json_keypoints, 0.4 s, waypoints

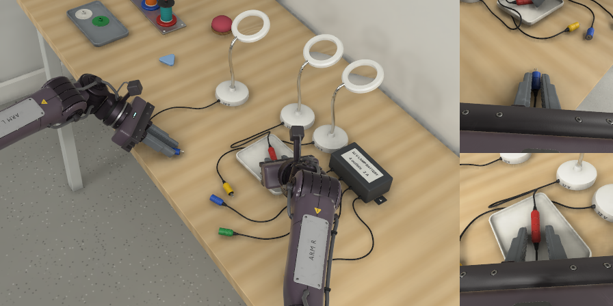R 778 -248 21, 67 45 -59, 55 -83 0, 27. L 732 -21 16, 11 -83 -55, -99 -13 0, 13. Camera -186 -461 1106, 64 21 -74, 36 -93 4
{"right": {"points": [697.2, -301.5, 91.3, 765.2, -228.6, 20.7, 791.0, -267.4, 20.7]}, "left": {"points": [718.9, 78.6, 81.7, 715.9, -22.9, 15.7, 748.8, -18.5, 15.7]}}

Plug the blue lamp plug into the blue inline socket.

{"right": {"points": [696.1, -302.5, 102.5, 764.1, -229.7, 31.7, 789.9, -268.5, 31.8]}, "left": {"points": [722.5, 77.7, 92.9, 725.6, -23.0, 26.9, 745.8, -20.3, 26.8]}}
